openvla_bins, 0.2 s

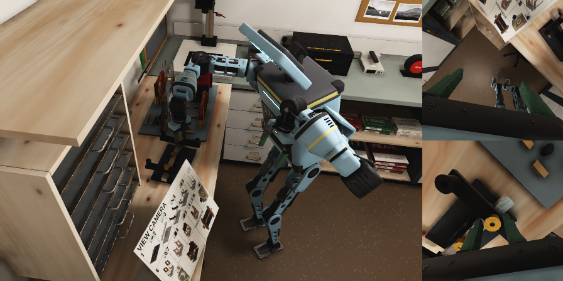R -156 -12 1598, -3 73 68, 70 -47 54, 38. L 217 50 1169, -27 77 58, -37 -64 67, 110. Base. Camera 1175, 3 -73 -68

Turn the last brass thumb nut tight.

128 128 128 131 65 69 89 128 128 128 128 128 128 255 128 128 128
